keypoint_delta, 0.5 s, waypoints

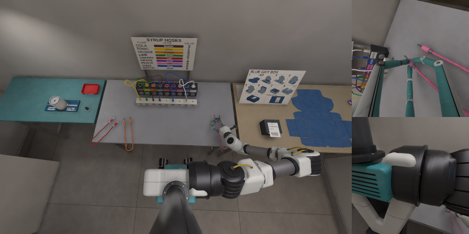R 316 1115 424, -16 61 78, 1 79 -61, 9, tips 0 -8 198, 10 4 199, -12 5 198. Base. Head 0 68. Camera 1168, -1 93 37, 100 1 0

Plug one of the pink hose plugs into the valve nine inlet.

R472433534493533472470507480t500510496i481492493m518492493 B500500500
